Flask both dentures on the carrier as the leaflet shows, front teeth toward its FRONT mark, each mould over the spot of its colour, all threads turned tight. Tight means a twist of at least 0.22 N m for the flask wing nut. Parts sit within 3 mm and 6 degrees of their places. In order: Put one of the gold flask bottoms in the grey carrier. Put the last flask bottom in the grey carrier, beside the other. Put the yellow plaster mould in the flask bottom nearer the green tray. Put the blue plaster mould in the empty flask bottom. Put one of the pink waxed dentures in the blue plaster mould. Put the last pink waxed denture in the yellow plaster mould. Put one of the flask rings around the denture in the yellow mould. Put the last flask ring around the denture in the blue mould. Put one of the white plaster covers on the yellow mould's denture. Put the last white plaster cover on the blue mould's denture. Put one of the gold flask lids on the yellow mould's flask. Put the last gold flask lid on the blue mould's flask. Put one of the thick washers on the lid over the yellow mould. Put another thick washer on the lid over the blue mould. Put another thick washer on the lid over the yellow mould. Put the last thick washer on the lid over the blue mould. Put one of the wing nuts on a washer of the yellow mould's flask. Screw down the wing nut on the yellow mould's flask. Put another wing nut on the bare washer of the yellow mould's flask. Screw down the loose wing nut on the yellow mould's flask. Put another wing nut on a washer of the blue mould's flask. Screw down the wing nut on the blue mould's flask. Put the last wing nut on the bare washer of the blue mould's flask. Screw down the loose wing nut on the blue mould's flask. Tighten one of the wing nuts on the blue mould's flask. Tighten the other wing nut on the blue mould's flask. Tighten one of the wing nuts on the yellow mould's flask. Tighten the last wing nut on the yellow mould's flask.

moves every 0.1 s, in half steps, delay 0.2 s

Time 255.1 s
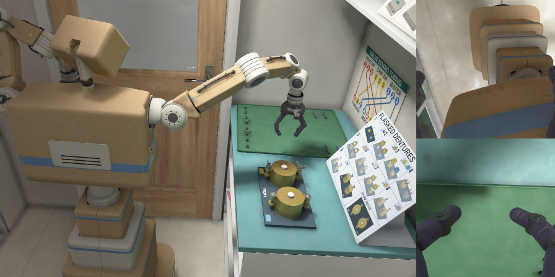C535 R590692550500600499400500507051t500466646i500534647e542612518 L380677547500600500600500494126t500575646i500426647e326595559

R460520593
R463518590
R467516582
R471512567
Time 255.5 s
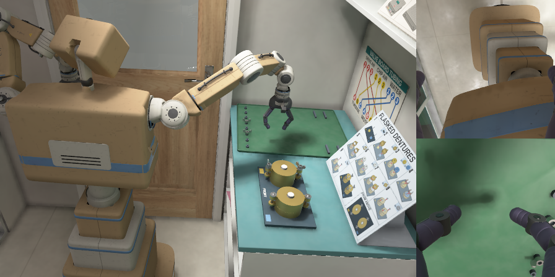C535 R582697570500600499400500507051t500466646i500534647e539615531 L380677548500600500600500494126t500575646i500426647e326595559

R477508550
R489502526
hold
hold
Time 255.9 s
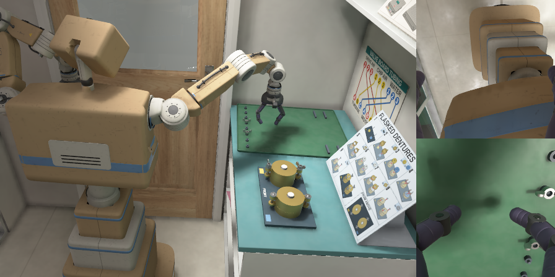C535 R577700583500600499400500507051t500466646i500534647e535620542 L380677548500600500600500494126t500575646i500426647e326595559

R497496495
hold
hold
hold
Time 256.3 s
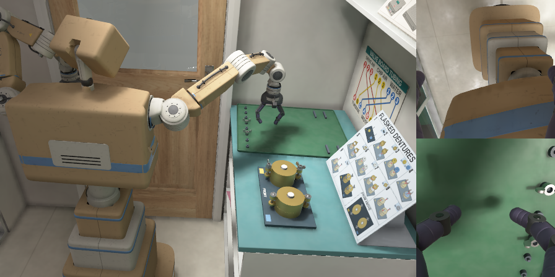C535 R577700583500600500400500506051t500466646i500534647e534620542 L380677547500600500600500494126t500575646i500426647e326595559

B506506500
B516517499
B526529499
B533536499
B535537499
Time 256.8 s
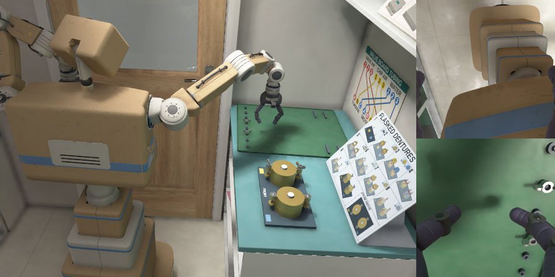C535 R575701585499600500400499507051t500466646i500534647e531620545 L378676550499600500600501494126t500575646i500426647e323595563

B531534499
B524527500
B515516500
hold
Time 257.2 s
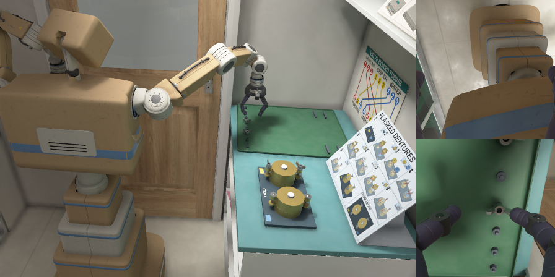C535 R560700601500600499400500507051t500466646i500534647e518620559 L363677566500600499600500493126t500575646i500426647e309595577

hold
hold
hold
hold
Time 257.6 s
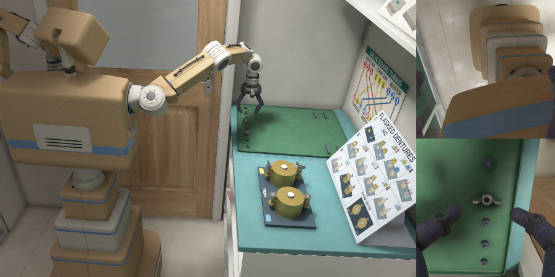C535 R557700604500600500400500507051t500466646i500534647e514620563 L360677569500600500600500493126t500575646i500426647e306595581

hold
hold
R497500497
R496514501
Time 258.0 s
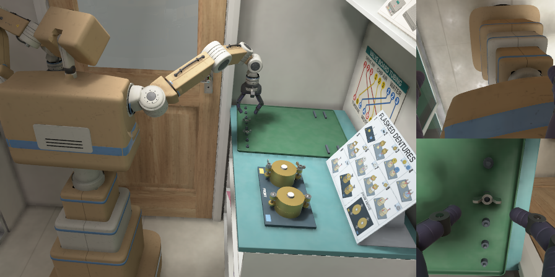C535 R557700604500600500400500507051t500466646i500534647e514620563 L360677569500600500600500493126t500575646i500426647e306595581

R493532504
R495540505
R496538501
R497528497
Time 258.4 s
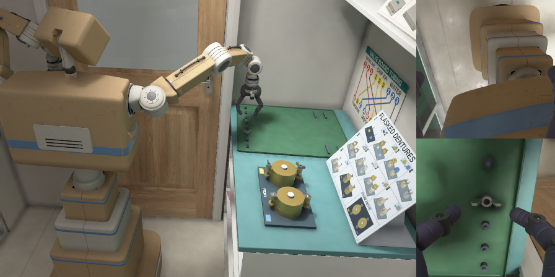C535 R557704605500600500400500507051t500466646i500534647e515622564 L360677569500600500600500493126t500575646i500426647e306595581

R497520497
hold
hold
hold
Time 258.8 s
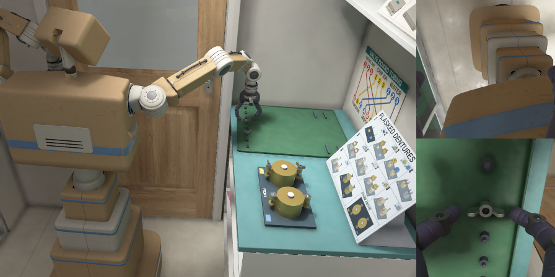C535 R557711605500600500400500507051t500466646i500534647e516625564 L360677569500600500600500493126t500575646i500426647e306595581

R497496497t500505500i500494500
Rt500512500i500488500
Ri500488500
Rt500502500i500496500
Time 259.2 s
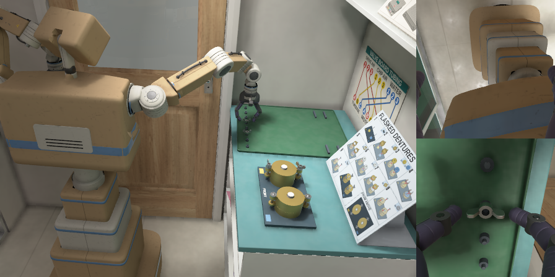C535 R556712605500600500400500507046t500468646i500531647e516625564 L360677569500600500600500493126t500575646i500426647e306595581

Rt500505498i500491497
Rt500510496i500483494
Rt500513496i500481494
R497488497t500514496i500481494
R497480497
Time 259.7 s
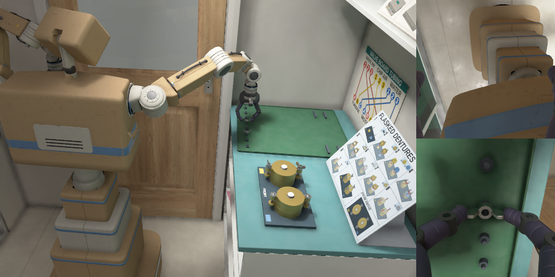C535 R556712605500600500400500507035t500474646i500525646e516625564 L360677569500600500600500493126t500575646i500426647e306595581

R497470497
R499466498
R499464498
R497466497
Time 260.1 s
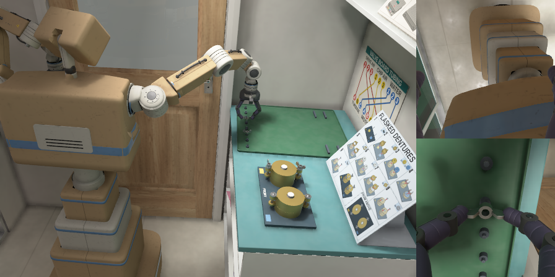C535 R556708605500600500400500507034t500474646i500525646e516624563 L360677569500600500600500493126t500575646i500426647e306595581

R497476497
hold
hold
hold
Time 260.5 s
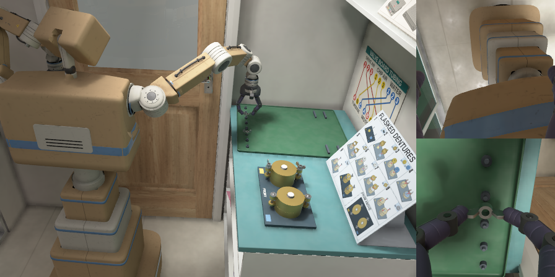C535 R556703605500600500400500507034t500474646i500525646e514621564 L360677569500600500600500493126t500575646i500426647e306595581

hold
R499490471500494500500
R502484443500488500500
R503480414500482500500
R502478400500478498500
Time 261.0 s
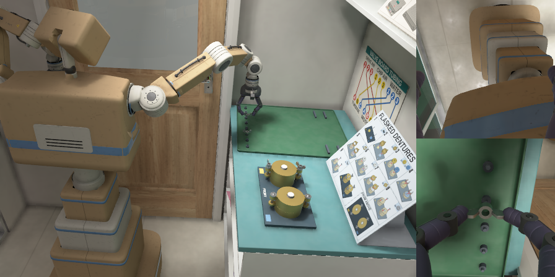C535 R557702602500600500400500504034t500474646i500525646e515620562 L360677569500600500600500493126t500575646i500426647e306595581

R502476391500476500500
R503476389498476500500
R503476387498476500500
R502476387498476500500
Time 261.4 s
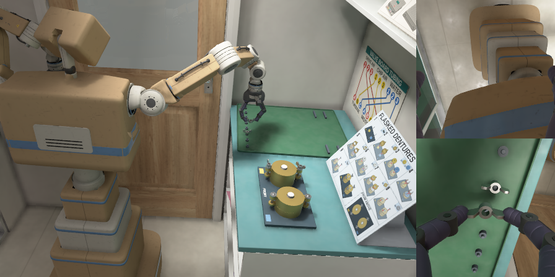C535 R558698581500600501401500488034t500474646i500525646e521612542 L360677569500600500600500493126t500575646i500426647e306595581

R503474387498476501500
R503474387498478501500
R503476387498478500500
R504474386498476500500
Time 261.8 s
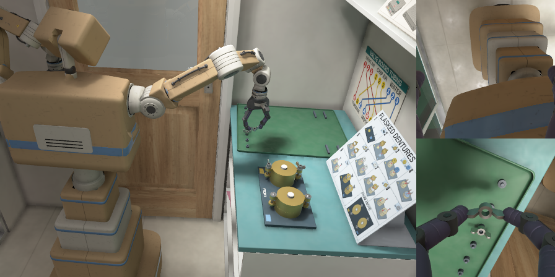C535 R560694558500600501404500471034t500474646i500525646e521608522 L360677569500600500600500493126t500575646i500426647e306595581

R504474386498476500500
R505476390498476500500
R505478388498476500500
R505480390498476500500
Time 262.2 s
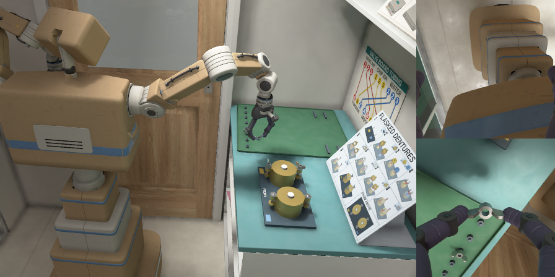C535 R561689535500600501411501455034t500474646i500525646e515603507 L360677569500600500600500493126t500575646i500426647e305595581

R503484387498476500500
R504488386500476500500
R505492388500478500500
R505494388498476500500
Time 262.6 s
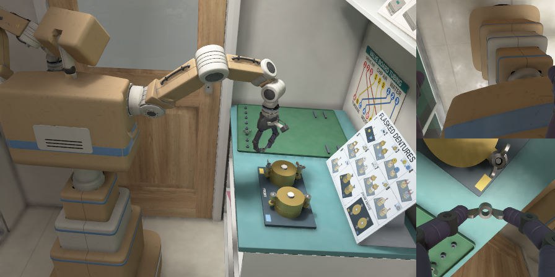C535 R562686512500600501420500440034t500474646i500525646e509600498 L360677569500600500600500493126t500575646i500426647e306595581

R505496388498476500500
R503498387498476500500
R503500387498476500500
R503500396498478500500
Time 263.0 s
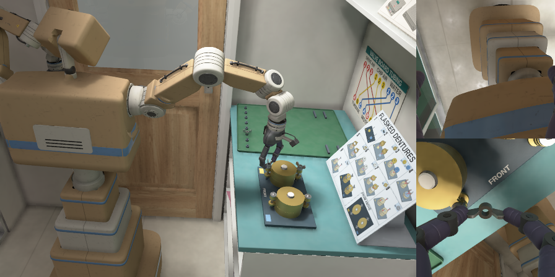C535 R564686485500600501433500426034t500474646i500525646e507601493 L360677569500600500600500493126t500575646i500426647e306595581

R503500412498482500500
R503500437499486498500
R501498463
hold
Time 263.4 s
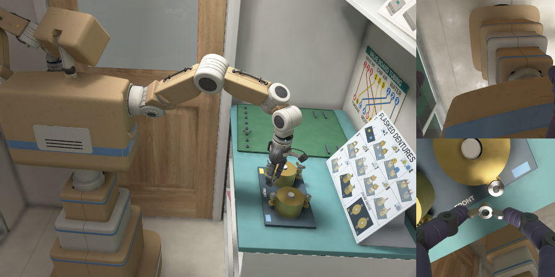C535 R565687467500600501444500417034t500474646i500525646e509605491 L360677569500600500600500493126t500575646i500426647e305595581

hold
hold
R498498500
hold
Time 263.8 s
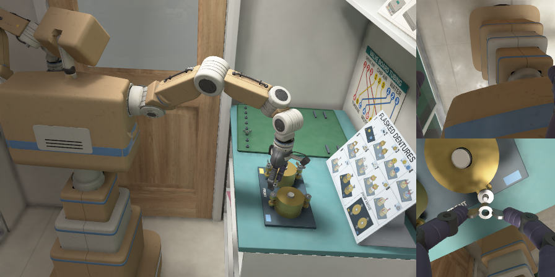C535 R565687466500600500445500417034t500474646i500525646e509606490 L360677569500600500600500493126t500575646i500426647e305595581

R500500502
hold
hold
hold
R499514498
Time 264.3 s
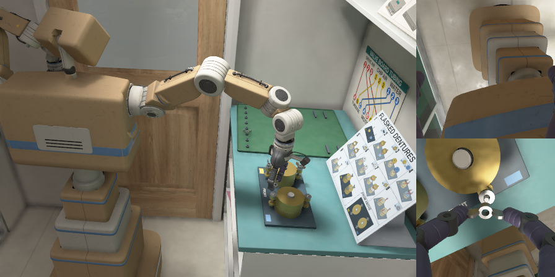C535 R566687466500600500444500417034t500474646i500525646e509606490 L360677569500600500600500493126t500575646i500426647e306595581

R499532498
R499534498
R497522497500500500500
R496508499
